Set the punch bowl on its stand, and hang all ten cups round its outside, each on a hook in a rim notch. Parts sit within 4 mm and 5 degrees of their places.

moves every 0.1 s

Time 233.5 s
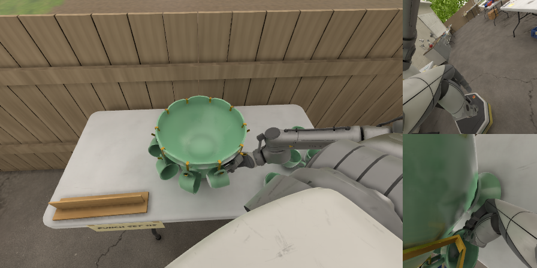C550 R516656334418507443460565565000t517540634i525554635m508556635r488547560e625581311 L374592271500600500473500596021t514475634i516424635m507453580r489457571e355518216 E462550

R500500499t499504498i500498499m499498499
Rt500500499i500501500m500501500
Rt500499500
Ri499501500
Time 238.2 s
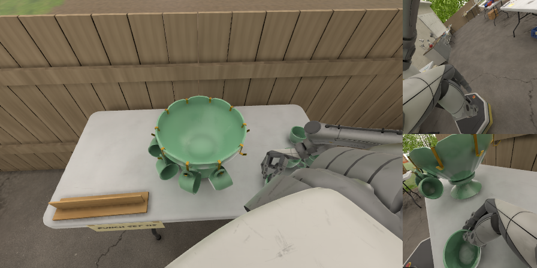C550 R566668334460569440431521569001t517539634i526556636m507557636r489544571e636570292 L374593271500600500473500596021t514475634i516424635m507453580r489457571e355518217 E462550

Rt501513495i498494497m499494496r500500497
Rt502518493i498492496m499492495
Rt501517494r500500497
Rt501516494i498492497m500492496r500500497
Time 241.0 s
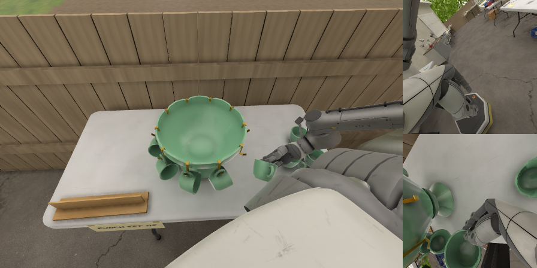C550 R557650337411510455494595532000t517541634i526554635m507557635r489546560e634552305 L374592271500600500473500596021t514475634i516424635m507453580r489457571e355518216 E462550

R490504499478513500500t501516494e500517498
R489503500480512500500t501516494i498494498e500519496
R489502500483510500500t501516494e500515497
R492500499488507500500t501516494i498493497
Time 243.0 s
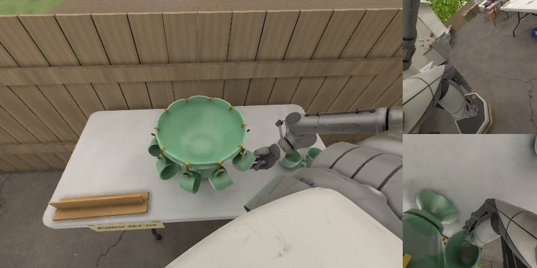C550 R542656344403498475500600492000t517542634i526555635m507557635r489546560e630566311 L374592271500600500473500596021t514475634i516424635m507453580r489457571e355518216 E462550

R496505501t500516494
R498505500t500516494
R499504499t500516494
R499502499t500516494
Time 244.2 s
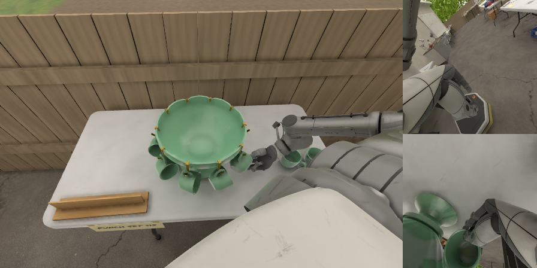C550 R541659345403499475500600492000t517541634i526556635m508558636r489546560e629570311 L374592271500600500473500596021t514475634i516424635m507453580r489457571e355518216 E462550

Rt500499500i500501500
Ri500501500m500501500
Rt500497500i500503500m500503500
Rt499493500i500509500m500509499r500499503
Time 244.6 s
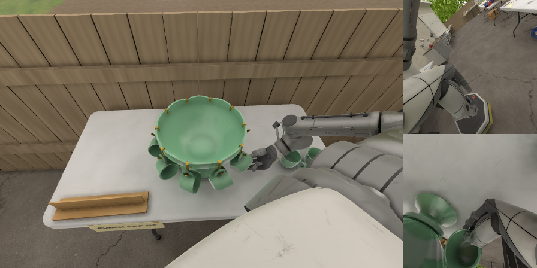C550 R541659345403498475500600492002t517539634i526557635m507559636r489546560e629570311 L374592271500600500473500596021t514475634i516424635m507453580r489457571e355518216 E462550

Rt498490500i500512500m500511499r500499506
R502499500t498489500i500514500m500512500r500499506
R505499501r500499506
R509499504r500499505
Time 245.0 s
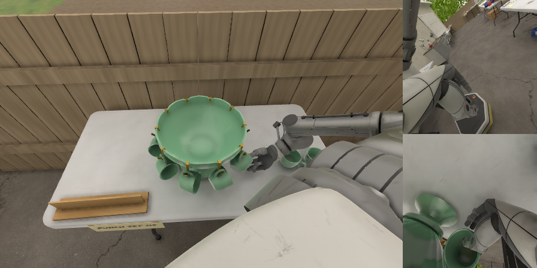C550 R542659346403498475500600492027t515528634i526571635m507572635r489545566e629569311 L374592271500600500473500596021t514475634i516424635m507453580r489457571e355518216 E462550

R513498507t500499500m499501500r500499504
R516497510t500501500
R518497512502499500500
R517495515506496500500
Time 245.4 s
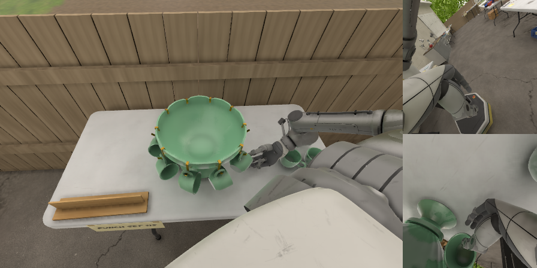C550 R549659350403499475501600493030t515527634i526574635m507574635r489544571e629569310 L374592271500600500473500596021t514475634i516424635m507453580r489457571e355518216 E462550

R514494517510494501500
R511492519515491501500
R510491519519489502500
R512492518522488502500e499500502
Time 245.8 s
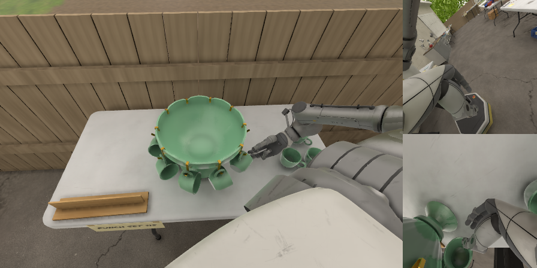C550 R554656357407503464500599511030t515527634i526574635m507574635r489544571e629570311 L374592271500600500473500596021t514475634i516424635m507453580r489457571e355518216 E462550

R515494514522488501500r500500501e500500500
R518495512523488501500
R520496510523488501500
R522497508523488501500
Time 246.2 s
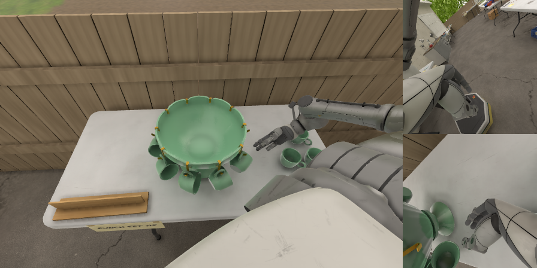C550 R563655364416518450492588546030t515527634i526574635m507574635r489544572e630570309 L374593271500600500473500596021t514475634i516424635m507453580r489457571e355518216 E462550

R524497506523488500500
R525498504523488500500
R526499502523488500500
R527500501523489500500
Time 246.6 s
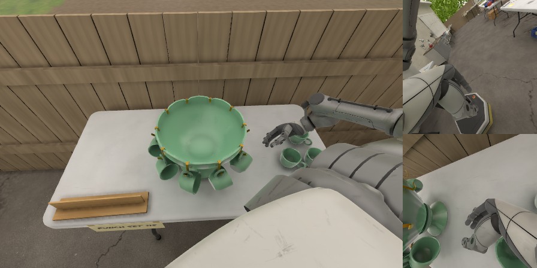C550 R574656366426538445481568571030t515527634i526574635m507574635r489544572e632572302 L374593271500600500473500596021t514475634i516424635m507453580r489457571e355518216 E462550

R527500500523489500500
R527501497524489499500
R527502496524489499500
R525502495522490499500e503510481
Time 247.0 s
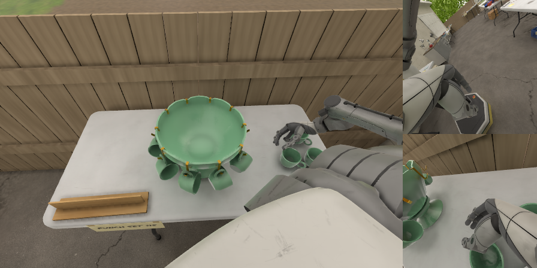C550 R587657366435558450469540586030t515527634i526574635m507574635r489544572e634577293 L374593271500600500473500596021t514475634i516424635m507453580r489457571e355518216 E462550

R521502495518491499500
R515501496513494499500
R509500497508497499500
R504500498504498500500
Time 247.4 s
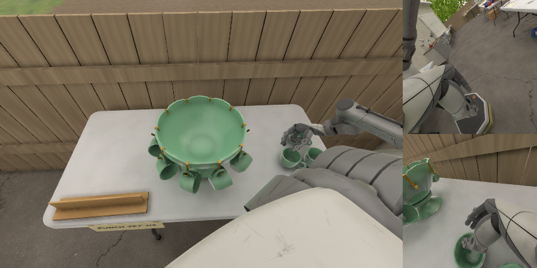C550 R594658365441569458462522590030t515527634i526574635m507574635r489544572e634579287 L374592271500600500473500596021t514475634i516424635m507453580r489457571e355518217 E462550

hold
R500499499
hold
R500499499t500501500i500498500m500499500
R500501500t501504500i500495500m500495500
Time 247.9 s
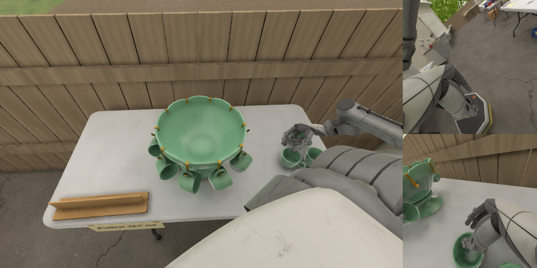C550 R594659365441569458460521589030t515528634i526573635m507574635r489544572e634580286 L374592271500600500473500596021t514475634i516424635m507453580r489457571e355518216 E462550

R500505500500501500500
R500509500t501504500i500495500m500495500
R500512501t500503500i500495500m500495500
R500513501t500503500i500495500m500495500
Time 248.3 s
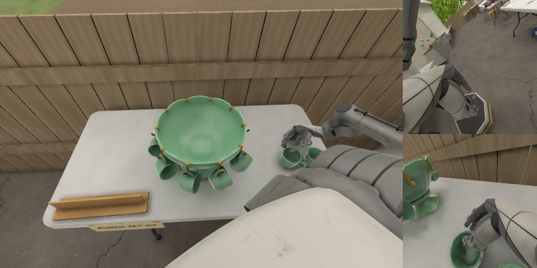C550 R594662365441569458461521590020t515532634i526568635m506568635r489544572e633583288 L374592271500600500473500596021t514475634i516424635m507453580r489457571e355518217 E462550

R500512499t500503500i500495500m500495500
R500509499t501503500i500495500m500495500
R500505499t501503500i500495500m500495500
R500502499t501504500i500494500m500495500
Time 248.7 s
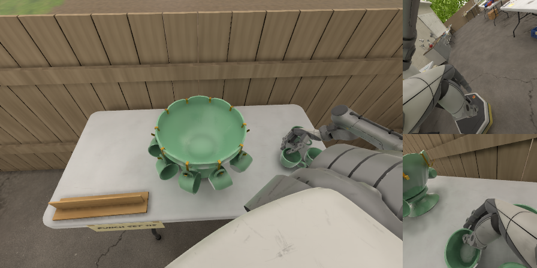C550 R594667366441569458461521590010t516535634i526562636m507562635r489544572e631587288 L374592271500600500473500596021t514475634i516424635m507453580r489457571e355518216 E462550

Ri500494500m500501500
Rt501504501
hold
Rt501504500
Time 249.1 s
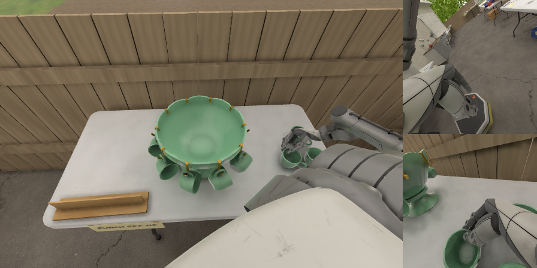C550 R594667366441569458461521590003t517539635i526556636m507562635r489544572e631587288 L374592271500600500473500596021t514475634i516424635m507453580r489457571e355518216 E462550

Rt500504498i499497499m500498499
Rt501511496i498493498m500494498r500500497
Rt502517494i497490496m500491496
Rt501517493i497489495r500500497
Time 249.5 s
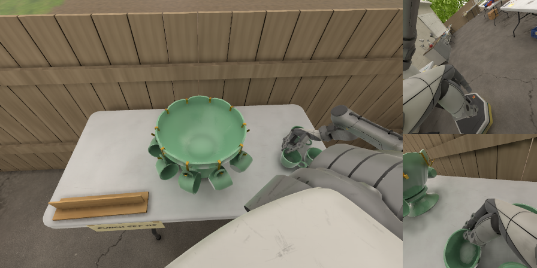C550 R594668366441569458461521590000t517542634i526555636m507558634r489544569e631587288 L374592271500600500473500596021t514475634i516424635m507453580r489457571e355518216 E462550

Rt501518493i497489495m499494497r500500497
Rt501517494r500500497
R499495498t501517494i496489496r500500497
R499490498t501517494r500500497
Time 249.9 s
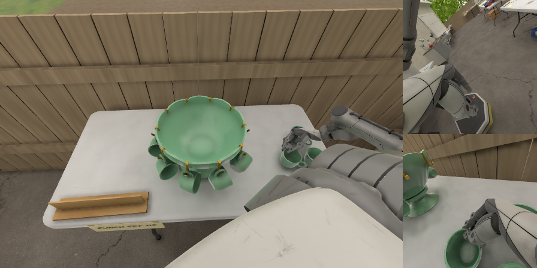C550 R594667365441569458461521590000t517542634i527554636m506559634r489544565e631586288 L374592271500600500473500596021t514475634i516424635m507453580r489457571e355518216 E462550

R500482499t501517494r500501497
R500474499t501518493r500501497
R500468499t501518493r500501497e509475498
R499465500499501499500t501518493r500501498e509473499
